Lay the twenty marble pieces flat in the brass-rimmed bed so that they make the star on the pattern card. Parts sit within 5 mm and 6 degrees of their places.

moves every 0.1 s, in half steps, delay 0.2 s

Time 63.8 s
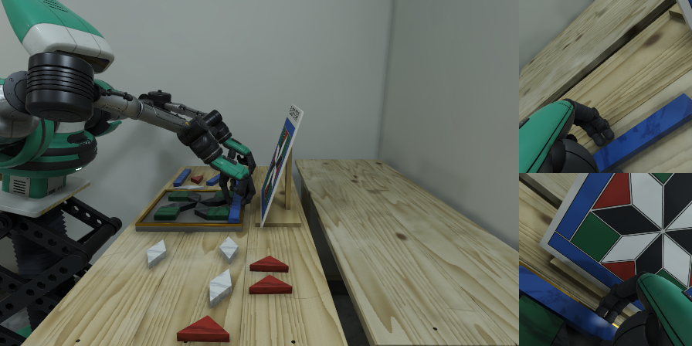C516 R482581463501600504600499499020t515529624i523564625m507564625r490543556l478542551e415506392 L480586543500600501400500502034t515477624i524428625m507429625r490460566l478461560e393526603

Rt500499500i500502500m500502500 Lt500497500i500504500m500505500r499500500l501500500
Rt500498500i500503500m500503500 Li500504500m500504500r499500500
Rt500496500i500504500m500504500 Lt500502500i500499500m500499500
Rt500497500r500499502l500499501 Lt500495499i499500500m499501499r500500499l500500499
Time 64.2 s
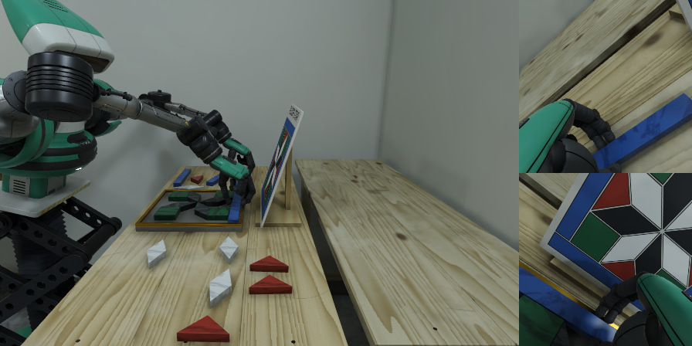C516 R482581463501600504600499499024t515527625i523566625m507566625r490543556l478542551e415506391 L480586543500600501400500502023t515471624i524433625m507433625r490460566l479461559e393526603

Rr500498506l501498505 Lt501490497i499503499m499504498r501500497l500500497
Rr500499504l500499504 Lt501488497i499505499m500506498l501500497
Rl500499503 Li500505498r500500497
R500492500r500498504l500500502 L500492500t501489497i500507498m500507498r500500497l501499497
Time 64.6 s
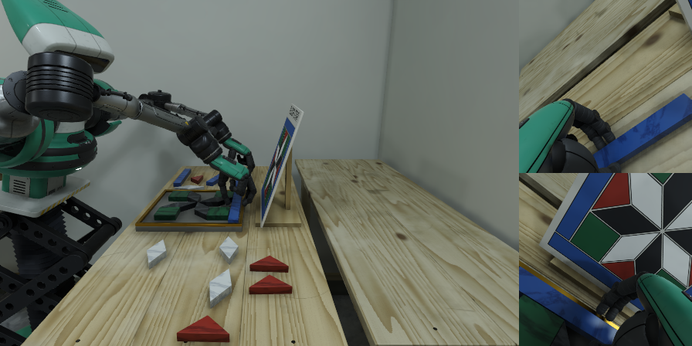C516 R482581463501600504600499499031t515524625i523570625m507570625r490542558l478540553e415506391 L480586543500600501400500502022t515470624i523433625m506434625r490460565l479461558e393526603

R500482500 L500486500r500500497
R500474494l501500502 Lt501488497i499506499r500500497l500500498
R496470483r500500502 L498490500r500500497l500500498
R496470460500498500500l500500502 L494484492
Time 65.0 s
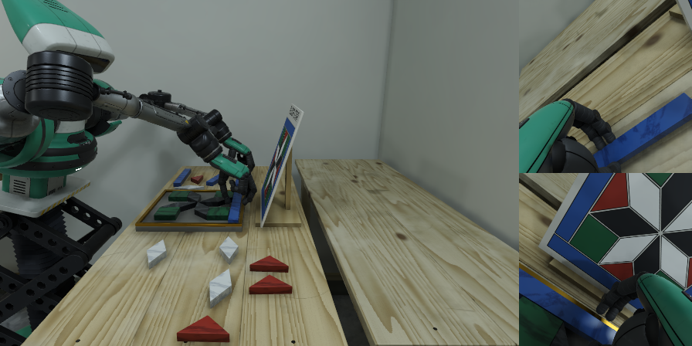C516 R482580463501600504600499499031t515524625i523570625m507570625r490540564l478540557e414505391 L480585543500600501400500502021t515470624i524435625m506435625r490460561l479460555e393526603

R498472437500496500500t500498500i500502500m500503500r500501501 L488472482
R497476415500494500500t500492500i500508500m500508500l500500501e450508438 L475466462r500499498l500499498
R497480398498494500500i500508500m500508500e441512433 L463464445
R495486389498494500500e435516434 L449464425
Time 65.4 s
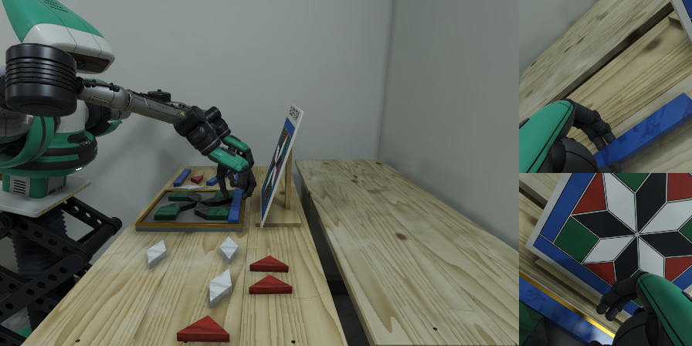C516 R482574456501600504600499500032t515523625i523570625m507570625r490540566l478540559e409503385 L479582542500600500400500502021t515470624i524434625m506434625r490460558l479460553e393525603

R495490385498494501500e433522439 L438470412502500500500r499498499l500499499
R495494383500494502500e432528443 L433474400e543484470
R496500381500494502500 L430480395e555484456
R498498386498492500500 L430480395e559484447
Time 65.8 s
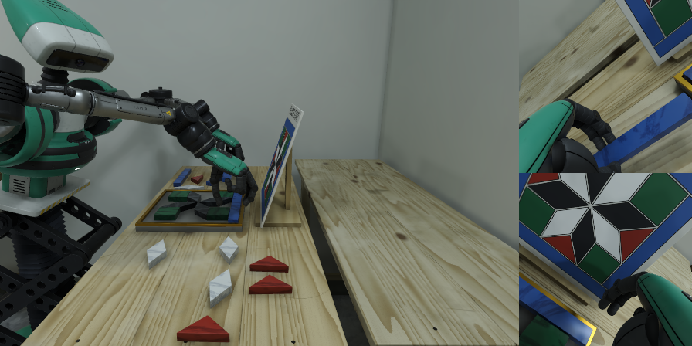C516 R481570434501600502600499505047t515516625i524578625m507578625r490540566l478540559e396506371 L470576528501600501400501502021t515470624i523434625m506434625r490459556l478459551e397523600

R499504390498490500500 L428486395e564488438
R499506390498492500500 L428488395e567490426
R498510388498494500500 L426492394e567488410
R497514392498494500500 L426496394e565490401
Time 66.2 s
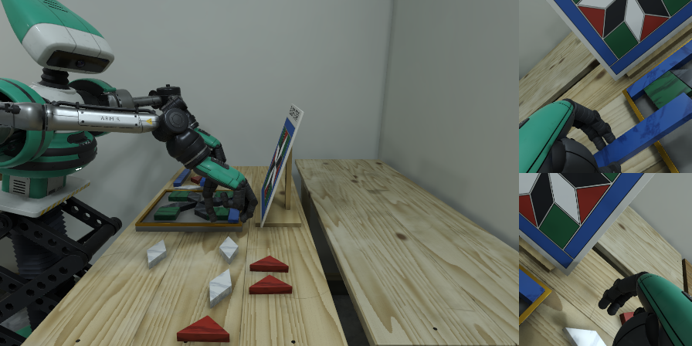C516 R481571410501600502599499510047t515516625i524578625m507578625r490540566l478540559e384513362 L455572506501600501400501502021t515470624i523434625m506434625r490458556l478458550e409520590

R498514404498494500500 L430498395e558490389
R498520421 L434504404e547498388
R499516440498496500500 L441504415e535500395
R498518458 L450510429
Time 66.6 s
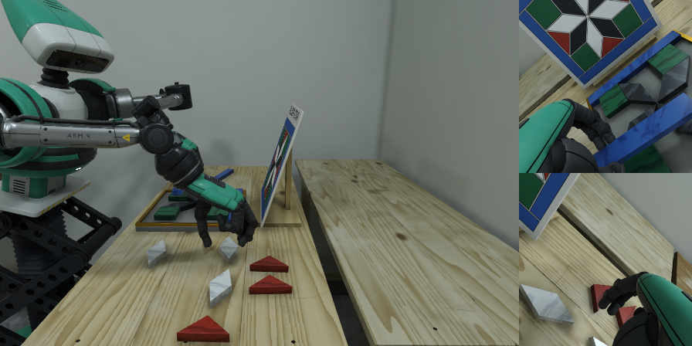C516 R481574388501600501599499515047t515516625i524578625m507578625r490540566l478540559e376518359 L440571484500600500400500502021t515470624i523434625m506434625r490458556l478458550e422518570

R499516473 L461512444
R500514485 L473514462
R500510494 L482514475
L489512485
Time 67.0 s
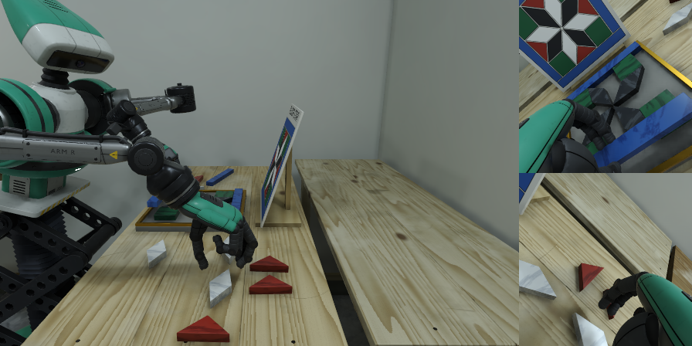C516 R481577378501600500599499517047t515516625i524578625m507578625r490540566l478540559e374520358 L430573468500600500400500502021t515470624i523434625m506435625r490458556l478458550e428519552

L494508492
R500500502 L496504499
R500500500500498500500
L500500502
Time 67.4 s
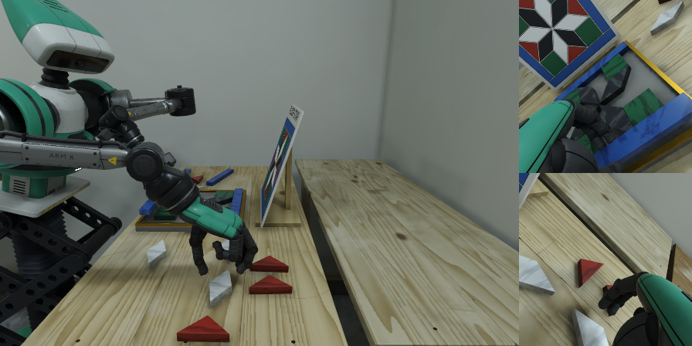C516 R481579377501600500599499517047t515516625i524578625m507578625r490540566l478540559e374520358 L427576464500600500400500502021t515470624i523434625m506435625r490458556l478458550e429521546

hold
L500498500
hold
R498498501
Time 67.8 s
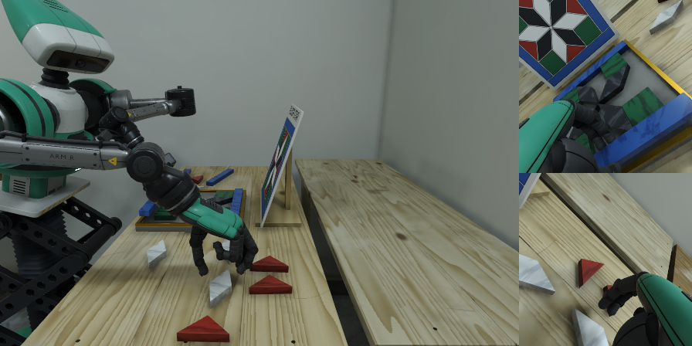C516 R481579377501600500598499517047t515516625i524578625m507578625r490540566l478540559e374520358 L427577464500600500400500502021t515470624i523434625m506435625r490458556l478458550e429521546

L500500500
L498504500500502502500
L498512500
L500514502t500488497r500499500
L505510503
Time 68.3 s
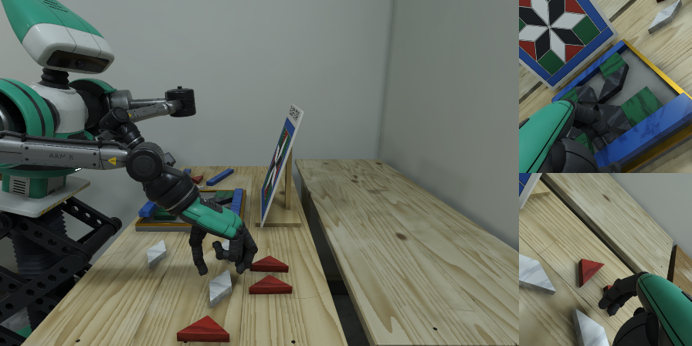C516 R481579377501600500598499517047t515516625i524578625m507578625r490540566l478540559e374520358 L427578464499600500400499503021t515470624i523434625m506434625r490458556l478458550e429521547

L507504504502500500500
L506502501504500501500
L500504498506498500500
L497504495
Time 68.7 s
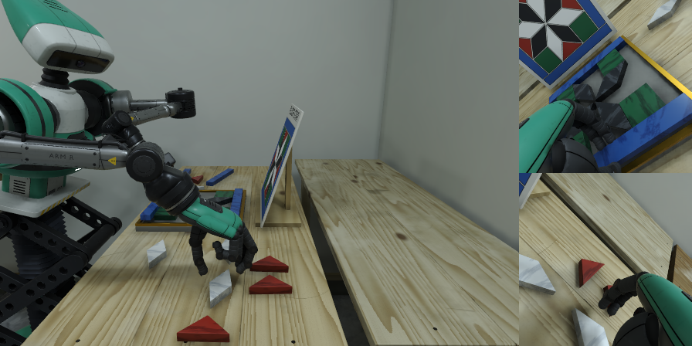C516 R481579377501600500598499517047t515516625i524578625m507578625r490540566l478540559e374520358 L428580465499600500400499503021t515470624i523435625m506435625r490457556l478458550e429523547

L496502493
L497500495498500501500
L498502500494500500500
L500504502
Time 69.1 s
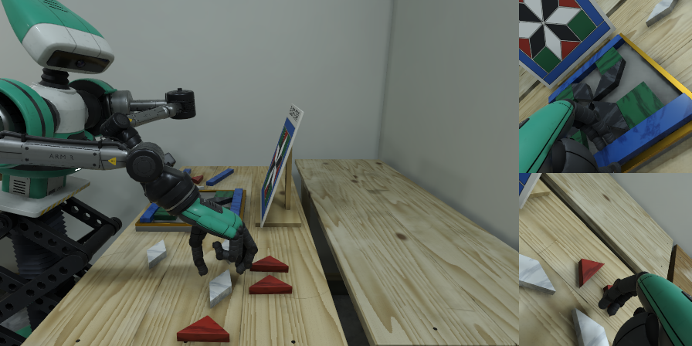C516 R481579377501600500598499517047t515516625i524578625m507578625r490540566l478540559e374520358 L427581464499600503400499502021t515470624i523435625m506435625r490457556l478458550e429523545

Le499496504
L500500502
L499498504
hold
